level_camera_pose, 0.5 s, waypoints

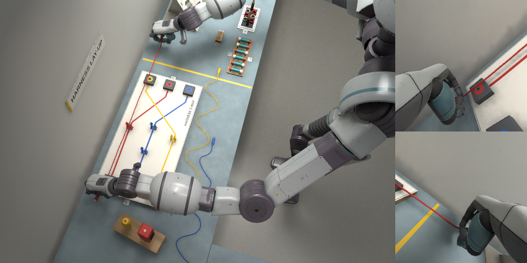R -118 1458 1141, -10 99 13, -96 -13 25, 0, tips 23 48 133, 27 67 136, 9 55 81. L -335 1457 377, -18 97 -17, 95 13 -29, 0, tips 24 -46 134, 28 -66 137, 9 -55 87. Base. Camera 1495, 4 91 41, 100 -4 0
R471864535490599513404487525000t500500500i500500500m500500500 L416864344482597483595513471000t500500500i500500500m500500500 B500500500

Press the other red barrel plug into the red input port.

R473865534490599513404487525000t504518490i504483489m500500498 L419864344481597483595513471000t501492496i502509495m500500499
